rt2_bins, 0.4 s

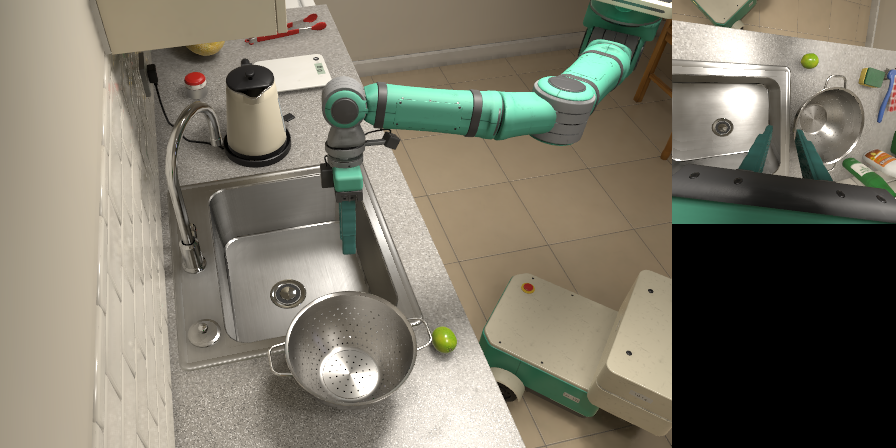R 322 724 1120, -18 22 -96, -57 77 28, 42. Camera -79 1409 2018, 36 -58 -73, -85 -53 0

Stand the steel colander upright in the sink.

0 114 160 91 129 127 130 171
